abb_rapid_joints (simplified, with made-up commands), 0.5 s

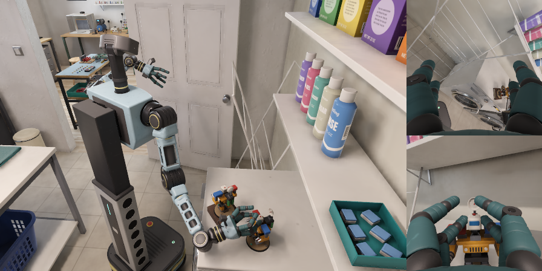R joints -8 12 114 65 113 -83 -12, 69 -707 165, 77 -55 31, -57 -82 -3, 21, tips 19 -29 131, 19 8 131, -19 17 133, -19 -18 133. L joints 31 64 -5 131 -81 65 -46, 443 149 413, 45 -75 -49, -31 -65 70, 112, tips 19 66 131, 19 -66 131, -19 -66 131, -19 66 131. Torso joints 798. Base. Camera -555 -969 958, 65 53 -54, 63 -78 -1
T_ROB_R: MoveAbsJ [-8.4,12.0,114.3,65.2,113.0,-83.0,-11.6], v10, fine, tool0;
T_ROB_R: g_MoveTo 20.6;
T_ROB_R: Set_thumb [18.7,-28.9,130.9];
T_ROB_R: Set_index [18.6,7.9,131.3];
T_ROB_R: Set_middle [-18.6,17.4,133.3];
T_ROB_R: Set_ring [-18.6,-17.6,133.3];
T_ROB_L: MoveAbsJ [30.6,63.9,-5.1,130.5,-80.8,65.2,-45.9], v10, fine, tool0;
T_ROB_L: g_MoveTo 111.7;
T_ROB_L: Set_thumb [18.6,65.7,131.2];
T_ROB_L: Set_index [18.6,-66.2,131.3];
T_ROB_L: Set_middle [-18.6,-65.7,131.0];
T_ROB_L: Set_ring [-18.6,66.1,131.0];
Set_torso [797.8];
Set_base [0.0,0.0,0.0];

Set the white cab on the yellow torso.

T_ROB_R: MoveAbsJ [-8.6,13.5,114.8,60.3,113.8,-84.8,-14.9], v40, fine, tool0;
T_ROB_R: Set_thumb [18.7,-29.5,131.1];
T_ROB_R: Set_index [18.6,8.6,131.6];
T_ROB_R: Set_middle [-18.6,2.0,128.3];
T_ROB_R: Set_ring [-18.6,-2.1,128.2];
T_ROB_L: Set_thumb [18.5,66.2,131.1];
T_ROB_L: Set_index [18.6,-66.4,131.6];
T_ROB_L: Set_middle [-18.6,-66.0,130.9];
T_ROB_L: Set_ring [-18.6,66.3,131.1];
Set_base [0.0,-0.1,0.0];
